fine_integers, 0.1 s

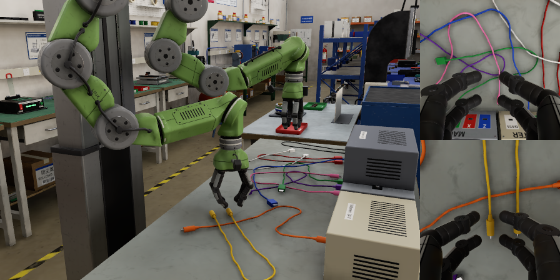R 286 44 52, 2 -4 -100, -82 -58 0, 24, tips 19 -20 146, 18 20 147, -18 20 147, -18 -20 147. L 359 443 189, 0 0 -100, 0 100 0, 22, tips 18 19 146, 18 -19 146, -18 -19 146, -18 19 147. Base. Camera 657 -895 487, -40 88 -25, 91 41 -2
28641,4370,5202,27709,-14328,547,2437,1877,-2022,14640,1842,2015,14662,-1842,2005,14684,-1842,-2005,14655,35886,44287,18942,-42,31399,-31,2187,1826,1897,14649,1842,-1891,14626,-1842,-1920,14630,-1842,1884,14664,0,0,0

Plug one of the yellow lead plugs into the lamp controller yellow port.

28747,4022,2556,27554,-14402,886,2434,1878,-2027,14637,1842,2023,14657,-1842,2013,14679,-1842,-2014,14650,35883,44285,18940,-43,31399,-31,2217,1822,1896,14654,1842,-1899,14621,-1842,-1954,14645,-1842,1956,14637,10,2,1
